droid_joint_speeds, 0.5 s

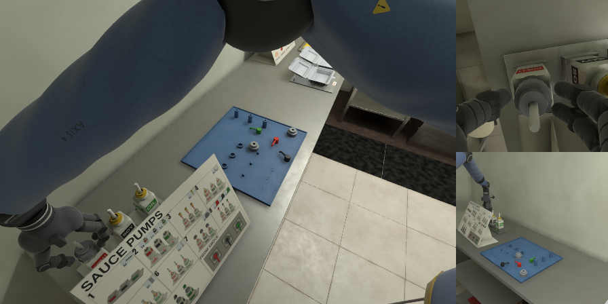R joints 114 -16 -146 65 -36 44 -77, 903 192 136, 0 0 -100, -20 -98 0, 53, tips 0 -38 177, 15 37 179, -15 37 178. Torso joints 721. Base. Camera 479 161 729, 35 -58 -74, -85 -52 1

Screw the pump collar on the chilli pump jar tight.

[0.01, 0.01, 0.02, 0.02, -0.02, -0.02, -1.59, 0.65, 0.000, 0.000, 0.000, 0.000, 0.000, 0.000, 0.000, 0.000, 0.000, -0.002, 0.000, 0.000, 0.000]
